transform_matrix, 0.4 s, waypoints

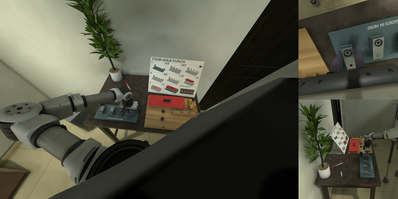R 620 -90 56, 1 -1 -100, 56 83 0, 28. Camera 235 -35 702, 53 -28 -80, -47 -88 0
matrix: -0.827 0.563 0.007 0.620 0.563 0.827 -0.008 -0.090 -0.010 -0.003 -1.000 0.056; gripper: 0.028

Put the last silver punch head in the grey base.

matrix: -0.827 0.563 0.008 0.620 0.563 0.827 -0.008 -0.091 -0.011 -0.003 -1.000 0.046; gripper: 0.019
